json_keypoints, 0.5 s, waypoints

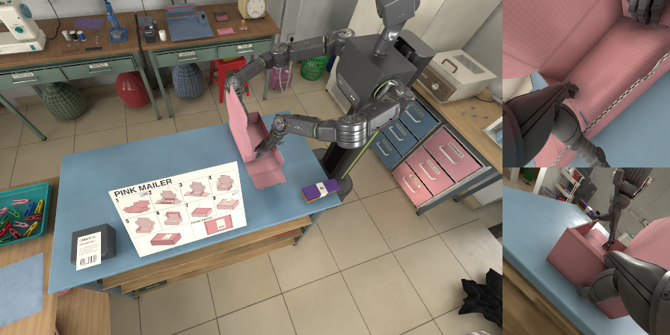R 587 -129 837, -5 13 -99, -14 98 14, 6, tips 14 32 103, 18 51 105, 3 51 105, -10 55 101, -24 49 92. L 522 90 848, -33 0 -95, -95 2 33, 81, tips 15 31 89, 17 -111 89, 3 -111 91, -11 -112 88, -26 -105 69. Base. Camera 870 713 1777, -21 -50 -84, -95 30 6
{"right": {"points": [592.1, -144.9, 955.6, 588.3, -141.8, 835.0, 584.8, -116.4, 838.5], "thumb": [13.9, 32.4, 103.4], "index": [18.0, 51.1, 105.3], "middle": [3.1, 50.7, 105.0], "ring": [-10.2, 55.2, 101.4], "little": [-23.9, 48.9, 91.7]}, "left": {"points": [560.8, 89.3, 961.2, 474.2, 90.6, 864.1, 569.4, 89.1, 831.3], "thumb": [14.8, 31.3, 88.6], "index": [17.3, -110.5, 89.2], "middle": [3.2, -110.9, 90.8], "ring": [-10.5, -111.8, 87.9], "little": [-26.0, -105.3, 69.4]}, "base": [0.0, 0.0, 0.000]}

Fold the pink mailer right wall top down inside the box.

{"right": {"points": [593.3, -145.7, 941.7, 588.7, -141.0, 821.3, 585.7, -119.0, 824.4], "thumb": [12.8, 32.5, 103.2], "index": [17.9, 47.3, 104.5], "middle": [3.2, 48.9, 104.3], "ring": [-10.2, 55.7, 101.8], "little": [-23.5, 47.4, 91.2]}, "left": {"points": [557.2, 90.4, 950.1, 471.0, 91.9, 852.6, 566.2, 90.0, 820.3], "thumb": [16.4, 25.7, 92.9], "index": [17.3, -110.6, 89.2], "middle": [1.8, -109.3, 91.8], "ring": [-6.6, -109.4, 89.3]}, "base": [-0.1, 0.0, 0.000]}
